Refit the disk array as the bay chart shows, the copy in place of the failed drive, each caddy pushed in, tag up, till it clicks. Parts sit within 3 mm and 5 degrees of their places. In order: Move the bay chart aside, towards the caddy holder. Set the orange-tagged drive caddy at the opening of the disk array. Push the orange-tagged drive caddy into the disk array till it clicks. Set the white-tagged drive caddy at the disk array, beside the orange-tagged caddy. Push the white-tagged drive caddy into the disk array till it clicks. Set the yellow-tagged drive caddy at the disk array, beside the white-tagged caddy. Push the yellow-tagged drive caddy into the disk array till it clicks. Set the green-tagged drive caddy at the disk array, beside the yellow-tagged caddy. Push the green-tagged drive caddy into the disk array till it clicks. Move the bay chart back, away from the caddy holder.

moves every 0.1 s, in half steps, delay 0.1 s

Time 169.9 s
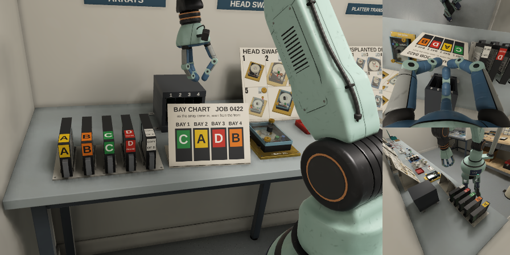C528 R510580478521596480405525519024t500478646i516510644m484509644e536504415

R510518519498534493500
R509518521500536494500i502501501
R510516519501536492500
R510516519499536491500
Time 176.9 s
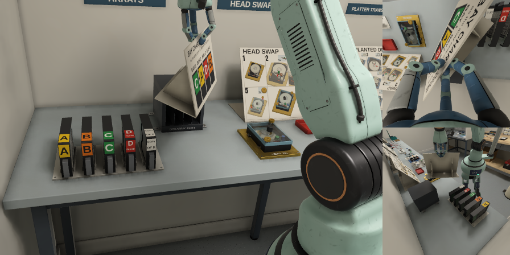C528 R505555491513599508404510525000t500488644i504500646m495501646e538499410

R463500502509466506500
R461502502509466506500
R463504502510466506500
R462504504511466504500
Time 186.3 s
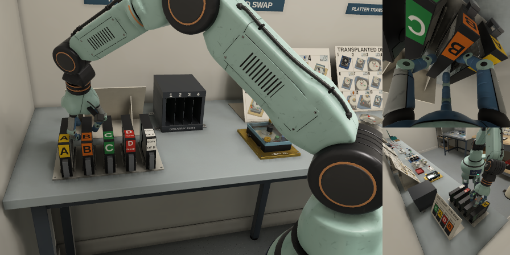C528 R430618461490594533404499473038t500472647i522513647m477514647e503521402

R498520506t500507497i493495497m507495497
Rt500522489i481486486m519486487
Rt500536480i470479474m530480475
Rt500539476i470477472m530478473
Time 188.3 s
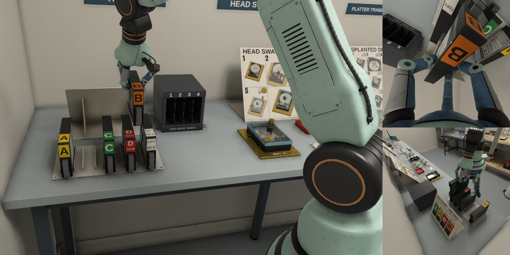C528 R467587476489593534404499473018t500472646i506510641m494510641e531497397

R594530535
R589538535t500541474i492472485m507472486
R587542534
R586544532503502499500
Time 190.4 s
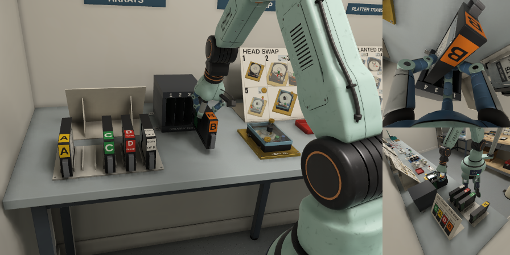C528 R516616501488593535404498473018t500472646i506509641m494509641e542501416

R497496518
R495498517
R493496523
R491496529t500539478i475480474m524480475
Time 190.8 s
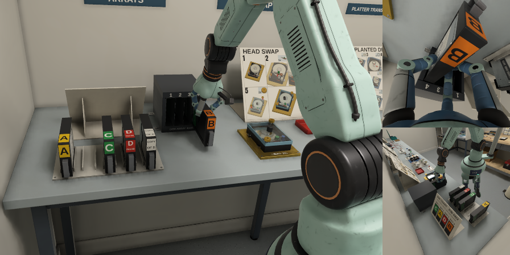C528 R515615504488593534404498473018t500472646i506509641m494509641e542503418

R488502536
R489498532
R496496516
R499496504i477478476
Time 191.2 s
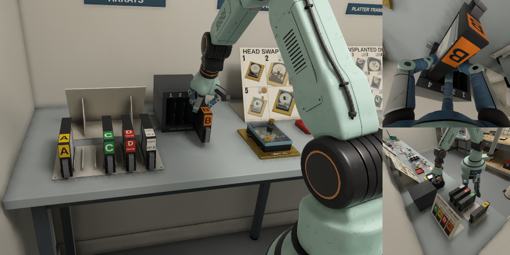C528 R513616511489593534404498473018t500473646i504511641m494510641e541507422

R498496499
hold
R498500499t500530485i482483482m520484482
Rt500511496i493493495m507494495
Rt500499500i501500500m499500500
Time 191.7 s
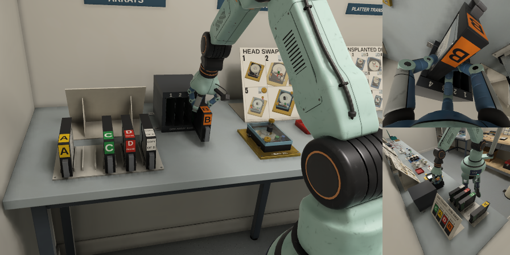C528 R513616512488593535404498473018t500472646i505511641m494511641e541507423

Rt500497500i502501500m497501500
Rt500496500i504502500m496502500
R501500498t500495500i513504503m488504503
Rt500495500i516504504m486504504
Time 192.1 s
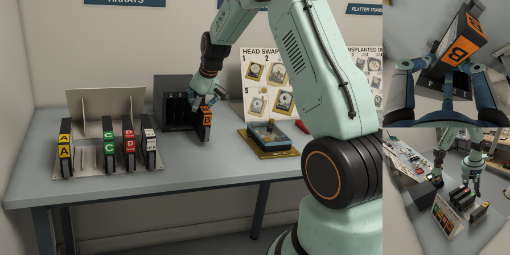C528 R513616512488593535404498473026t500468647i508512641m491512642e541507422

Rt500500499i515503504m486503504
R501498498t500504499m491501502
R503480493t500505500i505500501
R505458481t500504501i497496501m503496501
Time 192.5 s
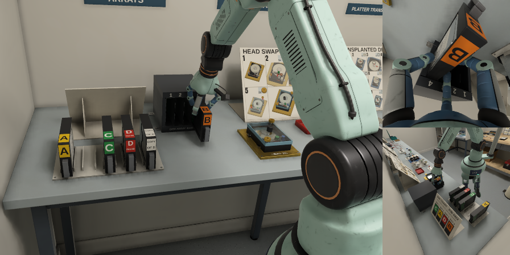C528 R513614511488593534404498473044t500468646i524515646m475515646e541506421

R513452466t500511501i492494501m509494501
R522458450t500509500i491494500m510494500
R532472435499500497500t500502499i498498499m503499499
R537490427497500497500t500511496i487492494m513492494
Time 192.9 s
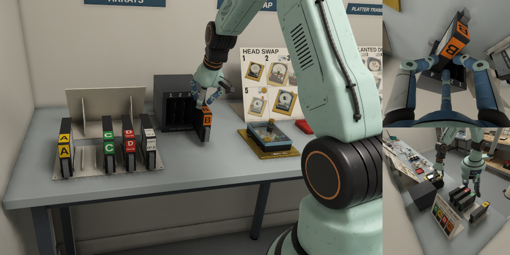C528 R518605500489593535404498473026t500477647i517510646m483510647e545497410

R539502423497500497500t500505500i496498500m504498500
R536512426497500497500t500503501i498499501m502499501
R527534442497500497500t500501502i502501503
R517556462t500505498i494497497m506496497
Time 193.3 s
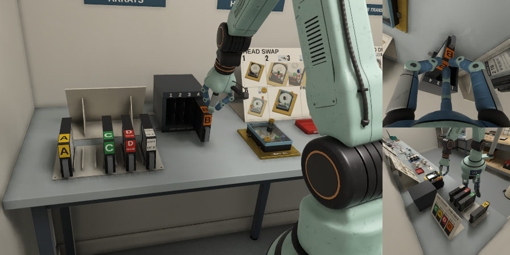C528 R525609485490594533404500473016t500482647i513508646m487508646e548492402

R507560488t500518491i479488486m522487486
R498548510t500505498i495497497m505497497
R493528523t500508496i490495494m509495494
R489510534t500495504i507505505m492506505
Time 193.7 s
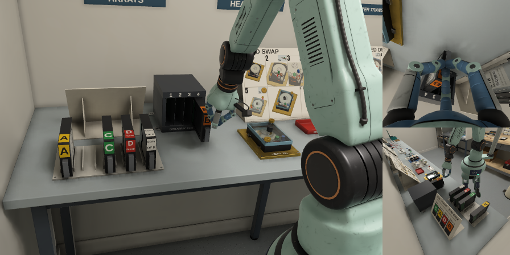C528 R526619486491594533404500473000t500490643i507503642m494502642e545496408

R485500548502500501500m493505504
R481500564506500502500t500495503m491505505
R477500579507500503500m491504504
R475500587510500502500m493503503
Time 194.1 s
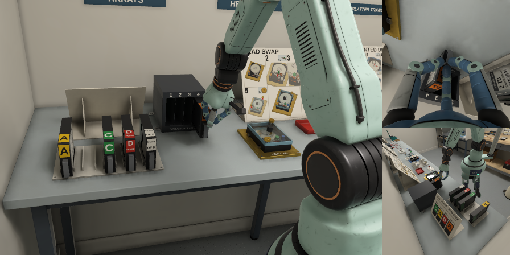C528 R522619498490593535404500473012t500485647i513507647m489507646e544501415

R475498585512500503500m493502502
R478500577509500504500m495501501
R483500560506500502500
R488500541504500501500m498500500
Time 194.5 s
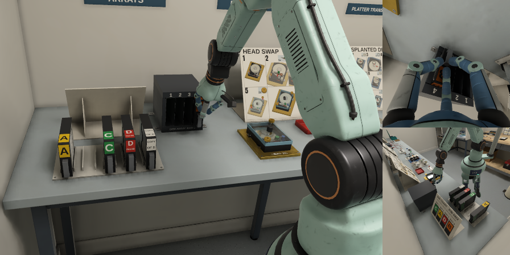C528 R518619514488591540404500473014t500485647i513507647m487509647e542508424

R491498535m492500502
R490500537m486502505
R489504539m478501508
R488504541m471502510
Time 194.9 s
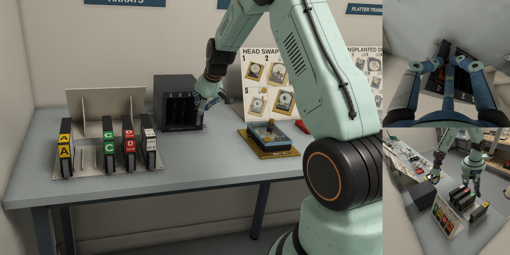C528 R516618518487590542404500471013t500485647i517507648m507507639e541510426

R490506537m464503512
Ri494500498m457504514
Rm451505514
R492508531496506499500m446505514
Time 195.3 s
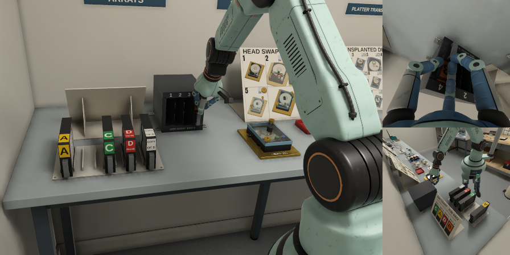C528 R516618519486589543404500471017t500485647i520506649m512507636e541510426

Rm442506514
R491508533m437507513
R493506529m436506513
R496504511i494500498m435505512
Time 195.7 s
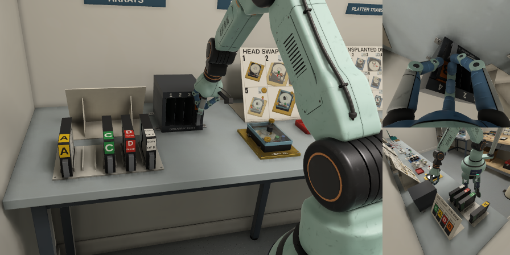C528 R517618518486589543404500471014t500485647i518506648m508508638e541510426

R501498492t500495500i499503499m431506510
R502490468t500484500i511509499m428511502
R496474449m438510498
R473458442494504498500i509506500m452509495
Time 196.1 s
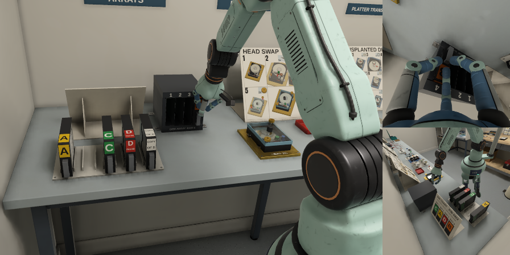C528 R517615509487589543404500472046t500473647i523513646m461510648e542503419

R449450444493502497500m469504495
R433452435491502496500m510500501
R426456430492502499500m532498503
R422472431494500500500m535498503
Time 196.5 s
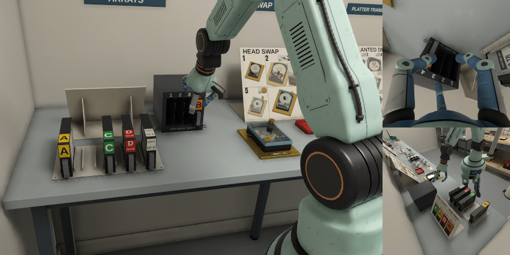C528 R506606498489591540404500473064t500469647i526515647m442514645e540497407

R420486430494500498500m523498500
R418498429494500498500m513501499
R418502429494500500500
R419510432494500500500m503502500
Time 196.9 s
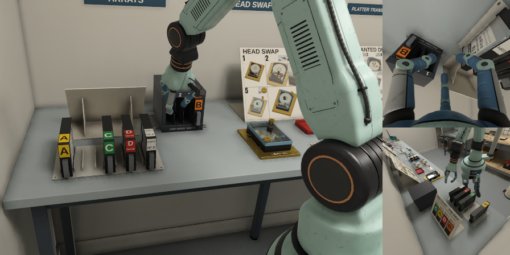C528 R486604480490593536404500473045t500469647i526515647m472515646e534497400

R429516440494500500500
R445516453
R462512466
R481508484498498499500
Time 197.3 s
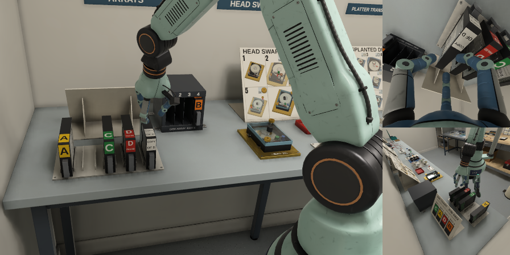C528 R474607470491594534404500474045t500469647i526515647m473516647e529498398

R493504495
hold
hold
R500516506
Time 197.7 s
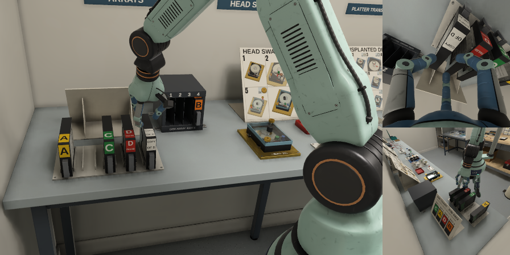C528 R472607469491594533404500473045t500469647i526515647m473516647e528499398

R497534512499500502500
R496544516
R496546516t500506500i495497500m505497500
R497542512t500512500i489494500m511494500
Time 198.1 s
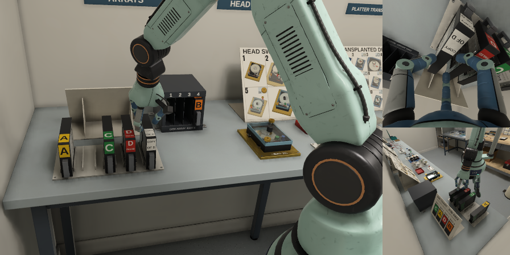C528 R472616472490594533404500473044t500470647i526515647m474515647e525503403

R499532508t500499500m511494500
R499518504t500507497i493495497m507495497
Rt500522489i481486487m519486487
R500502500t500536480i470479474m529480474
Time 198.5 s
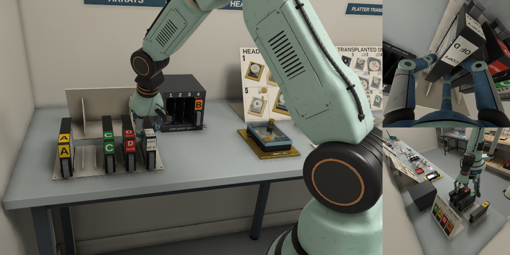C528 R471620473490594533404499473030t500471647i516511646m484511646e523505405

Rt500539476i470477472m529478473
R500496500t500541475i481476480m519477481
R500478500t500539477i483476482m517476483
R500458500i484475482m516475483
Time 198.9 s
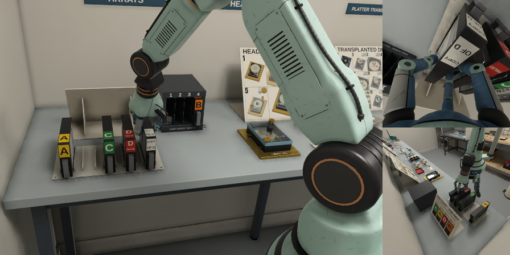C528 R472620473491594533404500473018t500473646i505511641m495511640e523505405

R504446501i484474481m515475482
R513450505
R532464517t500539476i485474481m513474483
R554486528
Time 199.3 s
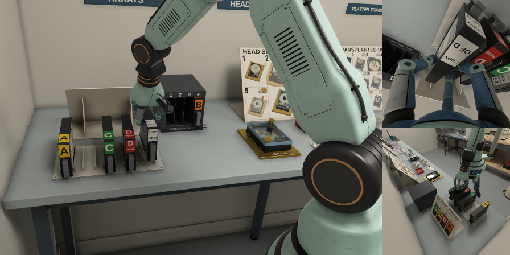C528 R473611474490594533404499473018t500473646i506510641m495511641e528501402

R573500537502500501500i486473482m512474484
R584506544504500500500i487473483m511473485
R589506546
R589506546t500540475i489472483m509473485
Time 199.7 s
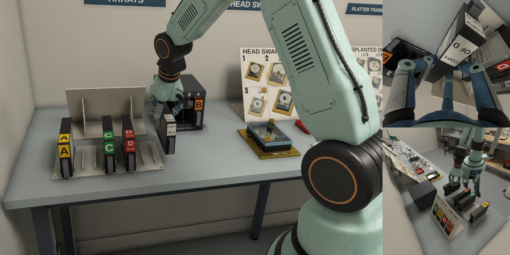C528 R490612483490593534404499473018t500472646i506510641m495510641e534499405

R581506545503500499500
R573508544i490472484m507472486
R554508538
R533506530i491471484m506472486
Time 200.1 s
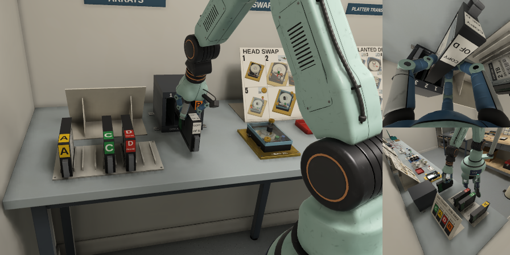C528 R507614492490593535404500473018t500472646i506510641m495510641e539500411

R513502516
hold
R501496498
hold
